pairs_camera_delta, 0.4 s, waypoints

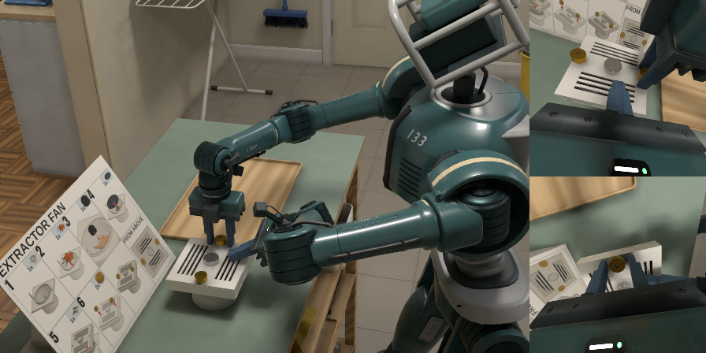R -96 138 1648, 5 84 54, 96 11 -26, 36. L -63 166 1599, -79 39 48, 22 -55 81, 0. Base. Camera 1091, -5 -85 -53

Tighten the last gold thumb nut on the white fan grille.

R: position x=-2 y=+0 z=+1 rotation rx=-2.8 ry=-39.3 rz=-25.5 | L: position x=+2 y=+11 z=+5 rotation rx=-0.6 ry=+1.0 rz=-1.5 | base forward=+0 left=+0 turn_left=+0.0
